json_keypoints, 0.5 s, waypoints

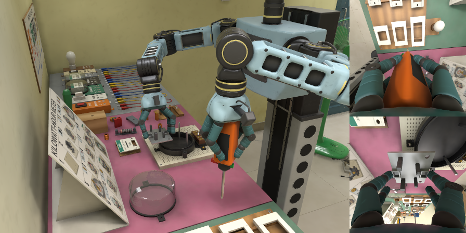R 478 23 115, 1 41 -91, -100 0 -1, 67, tips 19 -37 133, 19 47 131, -19 48 131, -19 -48 131. L 432 393 258, 0 0 -100, 100 -9 0, 19, tips 19 18 130, 19 -18 130, -19 -17 130, -19 17 130. Base. Camera 718 868 612, -30 -84 -45, -94 34 -1
{"right": {"points": [476.5, -25.7, 224.0, 521.5, 23.4, 115.1, 434.5, 23.4, 113.9], "thumb": [18.6, -36.6, 133.3], "index": [18.6, 46.6, 131.3], "middle": [-18.6, 48.0, 131.2], "ring": [-18.6, -47.8, 131.4]}, "left": {"points": [431.3, 393.2, 378.1, 451.3, 391.5, 258.2, 412.0, 394.9, 258.0], "thumb": [18.8, 17.6, 130.4], "index": [18.6, -18.0, 130.2], "middle": [-18.6, -16.9, 130.4], "ring": [-18.6, 16.8, 130.4]}, "base": [0.0, 0.0, 0.000]}

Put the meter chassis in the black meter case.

{"right": {"points": [396.6, -51.3, 234.0, 432.5, -1.9, 124.6, 360.2, -2.5, 124.5], "thumb": [18.6, -29.6, 132.7], "index": [18.6, 36.0, 131.6], "middle": [-18.6, 48.2, 131.2], "ring": [-18.6, -47.2, 131.3]}, "left": {"points": [431.4, 393.5, 379.7, 444.2, 392.6, 259.7, 419.7, 394.7, 259.6], "thumb": [17.4, -9.4, 116.9], "index": [20.6, 25.0, 97.2], "middle": [-15.6, 25.2, 100.4], "ring": [-16.6, -26.2, 97.4]}, "base": [0.1, 0.1, 0.000]}
